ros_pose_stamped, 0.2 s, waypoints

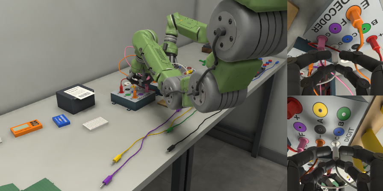R 622 -278 91, -10 47 -88, -98 -20 1, 12, tips 18 -14 131, 18 14 130, -18 8 144, -18 -7 144. L 643 -138 90, 40 -34 -85, 70 71 4, 12, tips 18 14 131, 18 -14 130, -18 -7 144, -18 7 144. Base. Camera -97 711 560, 58 -69 -43, -76 -65 0
right_pose: {position: {x: 0.6217, y: -0.2781, z: 0.0907}, orientation: {x: -0.748, y: 0.615, z: 0.196, w: 0.154}}
right_gripper: {position: 0.0116}
right_thumb: {thumb_x: 0.0184, thumb_y: -0.0137, thumb_z: 0.1309}
right_index: {index_x: 0.0184, index_y: 0.0139, index_z: 0.1303}
right_middle: {middle_x: -0.0184, middle_y: 0.0075, middle_z: 0.1445}
right_ring: {ring_x: -0.0184, ring_y: -0.0067, ring_z: 0.1440}
left_pose: {position: {x: 0.6434, y: -0.1379, z: 0.0902}, orientation: {x: 0.370, y: 0.889, z: -0.084, w: 0.258}}
left_gripper: {position: 0.0117}
left_thumb: {thumb_x: 0.0184, thumb_y: 0.0137, thumb_z: 0.1307}
left_index: {index_x: 0.0184, index_y: -0.0140, index_z: 0.1303}
left_middle: {middle_x: -0.0184, middle_y: -0.0066, middle_z: 0.1437}
left_ring: {ring_x: -0.0184, ring_y: 0.0069, ring_z: 0.1437}
base: {forward: 0.0000, left: 0.0000, turn_left: 0.000}

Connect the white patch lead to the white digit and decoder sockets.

right_pose: {position: {x: 0.6220, y: -0.2792, z: 0.0846}, orientation: {x: -0.748, y: 0.615, z: 0.196, w: 0.154}}
right_thumb: {thumb_x: 0.0184, thumb_y: -0.0137, thumb_z: 0.1301}
right_index: {index_x: 0.0184, index_y: 0.0141, index_z: 0.1304}
right_middle: {middle_x: -0.0184, middle_y: -0.0014, middle_z: 0.1406}
right_ring: {ring_x: -0.0184, ring_y: 0.0011, ring_z: 0.1404}
left_pose: {position: {x: 0.6431, y: -0.1373, z: 0.0826}, orientation: {x: 0.369, y: 0.889, z: -0.084, w: 0.258}}
left_gripper: {position: 0.0120}
left_thumb: {thumb_x: 0.0184, thumb_y: 0.0144, thumb_z: 0.1301}
left_index: {index_x: 0.0184, index_y: -0.0141, index_z: 0.1303}
left_middle: {middle_x: -0.0184, middle_y: 0.0006, middle_z: 0.1405}
left_ring: {ring_x: -0.0184, ring_y: -0.0011, ring_z: 0.1401}
base: {forward: 0.0001, left: 0.0001, turn_left: 0.000}
